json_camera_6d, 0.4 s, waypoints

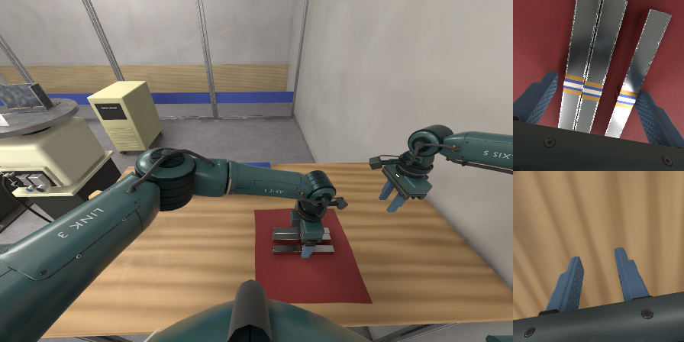R 388 92 550, 1 76 65, 0 -65 76, 36. L 134 195 546, 0 76 65, 1 65 -76, 87. Base. Camera 527, 0 -76 -65
{"right": {"position": [0.388, 0.092, 0.550], "rotation": [-1.000, 0.007, 0.004, -0.001, -0.646, 0.764], "gripper": 0.036}, "left": {"position": [0.134, 0.195, 0.546], "rotation": [1.000, -0.002, 0.005, 0.005, 0.653, -0.757], "gripper": 0.087}, "base": [0.000, 0.000, 0.000]}

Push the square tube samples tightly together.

{"right": {"position": [0.388, 0.092, 0.550], "rotation": [-1.000, 0.009, 0.007, 0.000, -0.648, 0.762], "gripper": 0.036}, "left": {"position": [0.134, 0.197, 0.548], "rotation": [1.000, -0.002, 0.003, 0.004, 0.658, -0.753], "gripper": 0.068}, "base": [0.000, 0.000, 0.000]}
